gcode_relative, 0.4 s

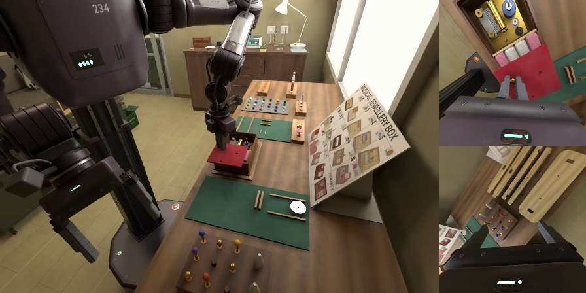R 439 -181 230, 56 7 -82, -36 -88 -32, 110. L 303 231 114, 0 0 -100, 98 -20 0, 12. Base. Camera 709 -211 550, -55 59 -59, 75 65 -5

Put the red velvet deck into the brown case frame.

T1 G91 G1 X0.0 Y0.4 Z0.1
T2 G91 G1 X-37.2 Y86.8 Z0.0 A0.0 B0.0 C0.0 S0.0
